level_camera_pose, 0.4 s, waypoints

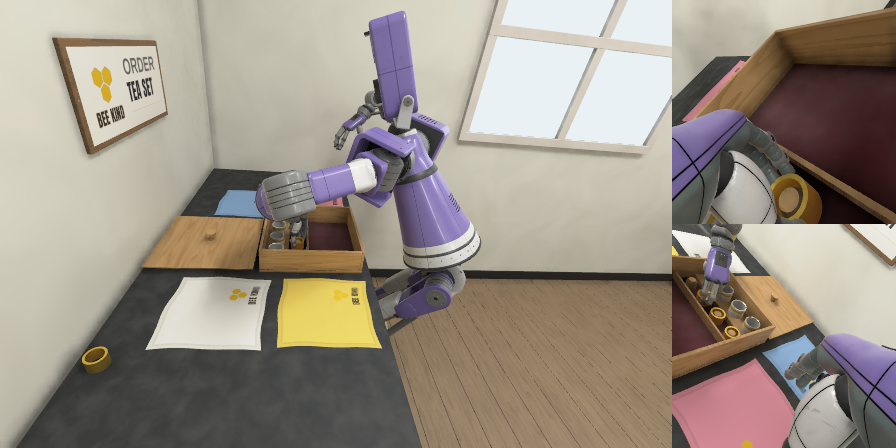R 99 366 1352, 0 100 0, -86 0 -51, 96, tips 15 -12 123, 21 106 124, 4 106 125, -13 107 122. L -79 603 935, 0 100 0, -37 0 -93, 37, tips 15 -20 124, 24 -73 125, 6 -73 125, -10 -42 56. Base. Camera 648, 5 49 87, 100 -10 0
R525591588500600500414500449096t500500500i500500500m500500500r500500500 L480651484500600500463500407037t500500500i500500500m500500500r500500500 B500500500

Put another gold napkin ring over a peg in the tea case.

L480652484500600500463500407023t503483497i499509499m500508498r500499500
